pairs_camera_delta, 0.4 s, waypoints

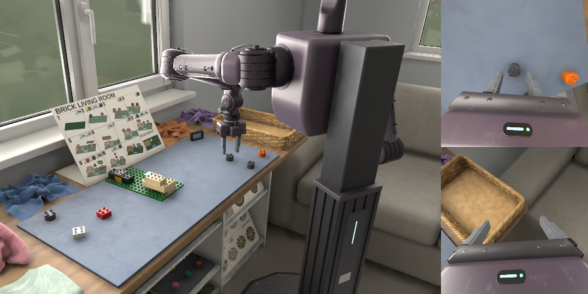R 403 -156 1668, -15 40 90, 98 -6 19, 110. L 41 13 1512, -3 91 40, 93 -13 35, 49. Base. Camera 683, 3 -91 -41

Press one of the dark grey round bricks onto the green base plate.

R: position x=+0 y=+0 z=+0 rotation rx=-0.1 ry=+0.3 rz=-0.5 | L: position x=-3 y=+12 z=+8 rotation rx=+0.2 ry=-0.5 rz=-0.3 | base forward=+0 left=+0 turn_left=+0.0
